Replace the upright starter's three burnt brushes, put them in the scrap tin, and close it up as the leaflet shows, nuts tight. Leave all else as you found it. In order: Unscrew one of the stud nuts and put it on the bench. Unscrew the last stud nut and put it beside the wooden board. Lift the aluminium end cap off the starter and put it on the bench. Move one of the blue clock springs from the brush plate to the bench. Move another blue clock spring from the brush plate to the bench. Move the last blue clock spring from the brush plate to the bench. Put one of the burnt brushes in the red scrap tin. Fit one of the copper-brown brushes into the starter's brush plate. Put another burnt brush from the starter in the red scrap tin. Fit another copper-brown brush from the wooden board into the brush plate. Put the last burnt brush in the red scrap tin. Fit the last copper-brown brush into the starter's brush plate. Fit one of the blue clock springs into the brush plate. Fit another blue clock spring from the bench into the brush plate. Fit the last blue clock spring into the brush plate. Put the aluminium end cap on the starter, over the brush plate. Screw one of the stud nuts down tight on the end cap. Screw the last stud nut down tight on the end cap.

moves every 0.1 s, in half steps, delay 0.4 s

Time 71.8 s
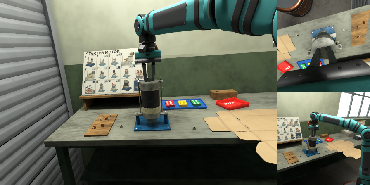C516 R510542430500600499400500509023

R502442499
R503448501
R516462516500502500500
R531476535500504500500
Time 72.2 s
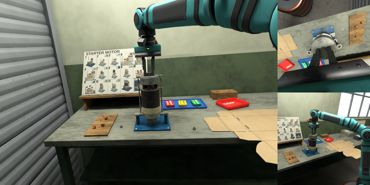C516 R510533430500600499400500509023

R555498554500506500500
R569522562500506500500
R583552559502506499500
R589580553502506499500
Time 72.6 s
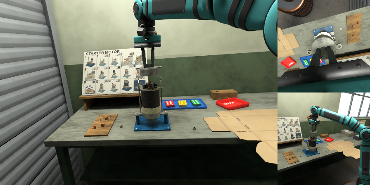C516 R511526431500600500400500509023

R592604538502506499500
R589622524
R582634507502504499500
R576640497
